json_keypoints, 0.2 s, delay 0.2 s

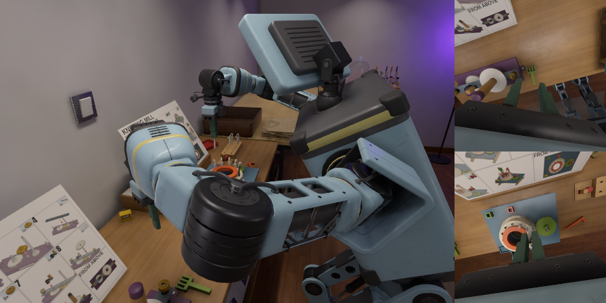R 526 -161 251, 1 -1 -100, 1 -100 1, 8. L 484 310 211, -1 -1 -100, -49 -87 1, 34. Base. Camera 168 761 620, 29 -86 -41, -95 -30 -4
{"right": {"points": [525.0, -160.6, 370.7, 526.2, -147.3, 250.6, 526.4, -175.2, 250.8]}, "left": {"points": [484.7, 310.2, 330.5, 470.5, 286.2, 210.8, 497.0, 332.8, 210.3]}, "base": [0.0, 0.0, 0.000]}

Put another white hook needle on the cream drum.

{"right": {"points": [514.2, -98.3, 327.7, 515.3, -85.9, 207.6, 515.5, -111.1, 207.7]}, "left": {"points": [484.8, 310.3, 330.6, 470.7, 286.2, 210.8, 497.1, 332.9, 210.4]}, "base": [-0.2, 0.1, 0.000]}
